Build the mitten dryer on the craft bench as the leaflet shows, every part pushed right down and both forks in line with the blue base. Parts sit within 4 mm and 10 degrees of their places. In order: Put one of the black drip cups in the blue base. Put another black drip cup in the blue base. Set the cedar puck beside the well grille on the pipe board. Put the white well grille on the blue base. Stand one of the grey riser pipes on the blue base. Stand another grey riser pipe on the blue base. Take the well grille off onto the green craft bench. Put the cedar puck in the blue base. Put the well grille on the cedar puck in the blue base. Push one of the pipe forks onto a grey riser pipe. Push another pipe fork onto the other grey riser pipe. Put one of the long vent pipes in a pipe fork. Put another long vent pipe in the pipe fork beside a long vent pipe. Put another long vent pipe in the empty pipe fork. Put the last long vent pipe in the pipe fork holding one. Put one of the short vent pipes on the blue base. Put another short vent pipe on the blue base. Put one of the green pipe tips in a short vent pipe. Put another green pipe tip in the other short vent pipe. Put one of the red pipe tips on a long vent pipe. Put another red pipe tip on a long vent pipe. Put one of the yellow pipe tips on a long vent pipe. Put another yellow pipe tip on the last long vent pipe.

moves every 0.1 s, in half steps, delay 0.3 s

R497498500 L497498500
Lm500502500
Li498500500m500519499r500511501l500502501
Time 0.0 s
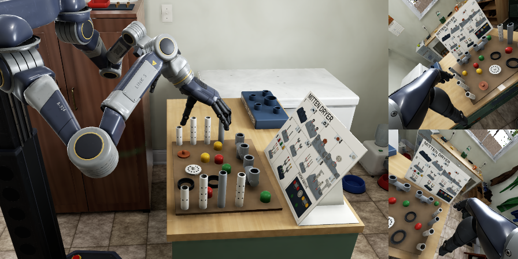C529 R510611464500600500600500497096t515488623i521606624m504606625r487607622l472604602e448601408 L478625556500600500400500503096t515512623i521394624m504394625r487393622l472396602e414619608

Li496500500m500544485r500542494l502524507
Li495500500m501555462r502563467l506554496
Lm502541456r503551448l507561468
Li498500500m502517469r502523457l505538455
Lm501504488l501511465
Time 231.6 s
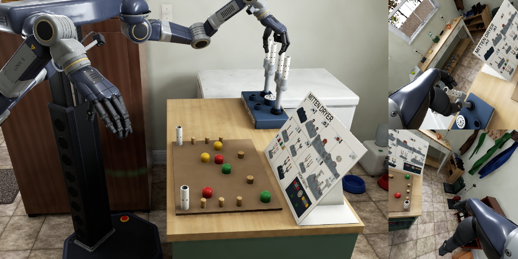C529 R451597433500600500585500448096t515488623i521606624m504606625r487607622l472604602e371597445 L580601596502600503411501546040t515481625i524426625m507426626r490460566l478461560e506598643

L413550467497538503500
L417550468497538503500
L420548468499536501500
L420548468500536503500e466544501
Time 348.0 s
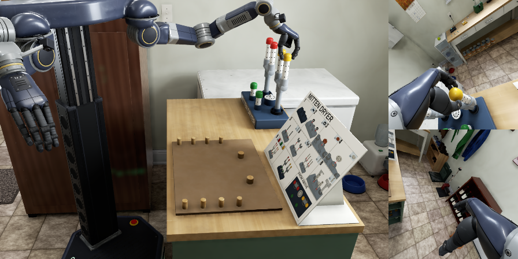C529 R416597421500600500569500428096t515488623i521606624m504606625r487607622l472604602e341597453 L601604605503600496403502475033t515478625i524431626m506430625r490458556l478458551e513592633

L448466473501500501500t500501500r500501504l500501503e496488507
L427514463r500500503l500501506
L423548462503500503500r500500502
L427562463r500500502
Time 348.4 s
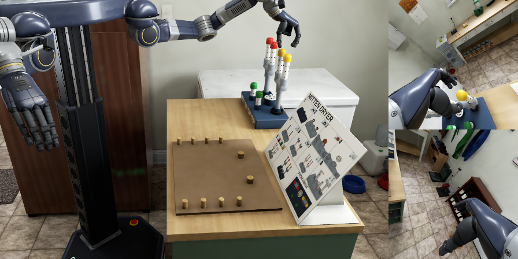C529 R416597421500600500569500428096t515488623i521606624m504606625r487607622l472604602e341597453 L595592601503600497403502475045t515484625i524423626m506424625r490460561l478460554e513585634

L430570463r500500502l501500501e478554509
L431570465503500503500r500500502e476548510
L433566466r500500502
L437560467
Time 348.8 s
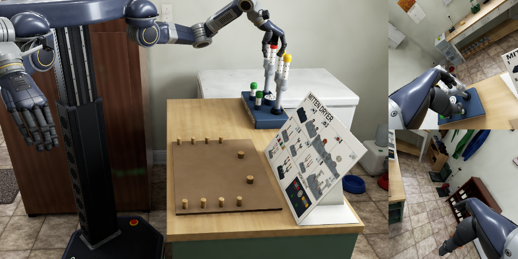C529 R416597421500600500569500428096t515488623i521606624m504606625r487607622l472604602e341597453 L579605593502600498403501475045t515484625i524423626m506423625r490460564l478461559e508596637

L451548476500500503500
L466538484
L481528491
L490518496
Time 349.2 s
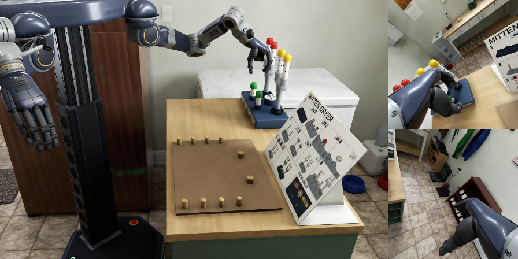C529 R416597421500600500569500428096t515488623i521606624m504606625r487607622l472604602e341597453 L567617586501600499403501475045t515484625i524423626m506423625r490460566l479461559e505604638

L494512500
L497508500
hold
L499500501
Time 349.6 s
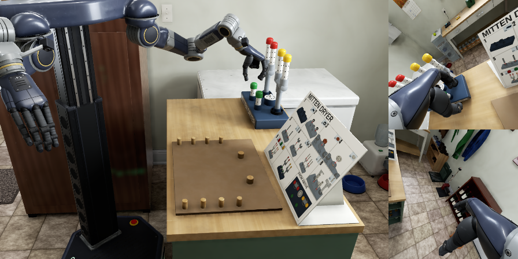C529 R416597421500600500569500428096t515488623i521606624m504606625r487607622l472604602e341597453 L563623585500600500403500475045t515484625i524423626m506423625r490460566l479461559e502610637

hold
hold
hold
hold
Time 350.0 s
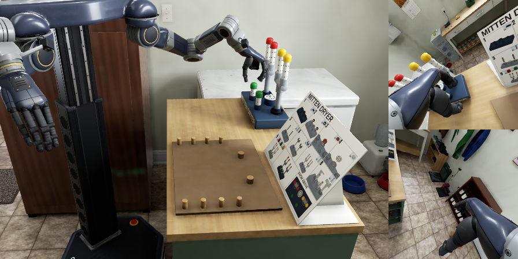C529 R416597421500600500569500428096t515488623i521606624m504606625r487607622l472604602e341597453 L563623584500600500403500475045t515484625i524423626m506423625r490460566l479461559e502610637

hold
hold
hold
hold
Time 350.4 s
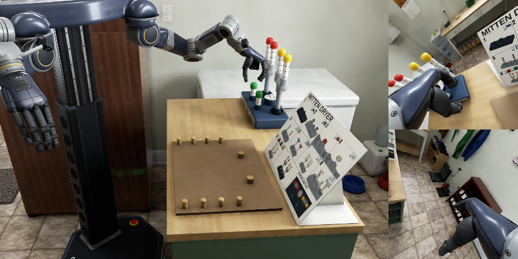C529 R416597421500600500569500428096t515488623i521606624m504606625r487607622l472604602e341597453 L563624584500600500403500475045t515484625i524423626m506423625r490460566l479461559e502610637

hold
hold
hold
hold
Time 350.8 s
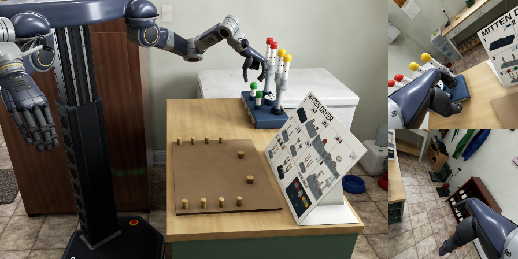C529 R416597421500600500569500428096t515488623i521606624m504606625r487607622l472604602e341597453 L563623584500600500403500475045t515484625i524423626m506423625r490460566l479461559e502610637

done
